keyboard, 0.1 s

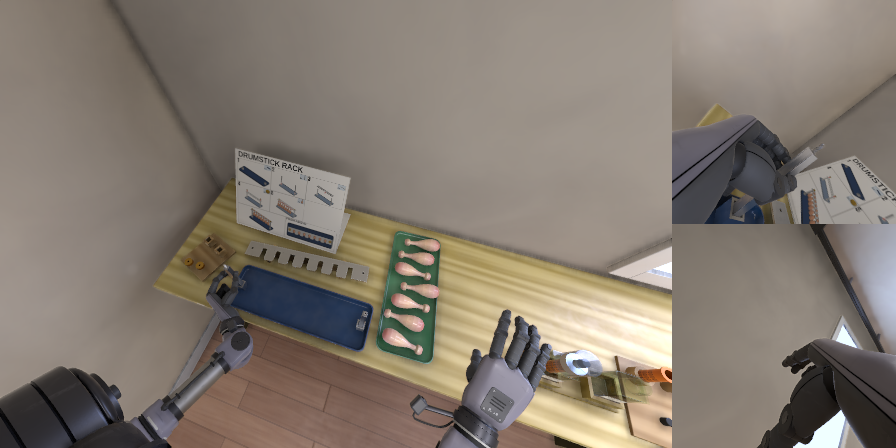R 296 523 79, 53 45 71, 25 -89 38, 96, tips 15 -12 123, 26 105 124, 5 106 125, -16 106 122, -40 102 103. L -321 749 294, 22 1 97, 97 2 -22, 9, tips 16 -36 124, 22 -59 125, 5 -59 125, -12 -43 56, -28 -40 51. Base. Camera 877, 0 84 54, 100 0 0

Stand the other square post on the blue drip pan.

L> a1 s1 x2 thumb 0 4 1 index 0 -3 1 middle 0 -3 1
